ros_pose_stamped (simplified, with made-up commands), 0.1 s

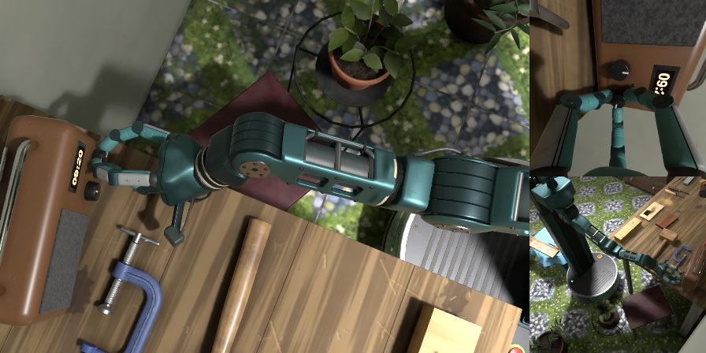R 818 176 57, 95 22 -23, 30 -41 86, 21, tips 0 -18 152, 17 10 151, -16 9 152. Camera 571 227 822, 4 -15 -99, -92 -38 2
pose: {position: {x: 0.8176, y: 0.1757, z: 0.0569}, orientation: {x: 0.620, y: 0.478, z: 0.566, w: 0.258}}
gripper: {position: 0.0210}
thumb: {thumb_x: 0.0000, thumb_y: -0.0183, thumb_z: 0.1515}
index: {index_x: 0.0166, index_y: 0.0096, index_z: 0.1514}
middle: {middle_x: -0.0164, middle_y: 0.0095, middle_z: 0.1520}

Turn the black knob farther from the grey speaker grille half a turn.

pose: {position: {x: 0.8158, y: 0.1749, z: 0.0568}, orientation: {x: 0.685, y: 0.376, z: 0.600, w: 0.169}}
gripper: {position: 0.0061}
thumb: {thumb_x: 0.0000, thumb_y: -0.0033, thumb_z: 0.1445}
index: {index_x: -0.0024, index_y: -0.0014, index_z: 0.1404}
middle: {middle_x: 0.0036, middle_y: -0.0025, middle_z: 0.1400}
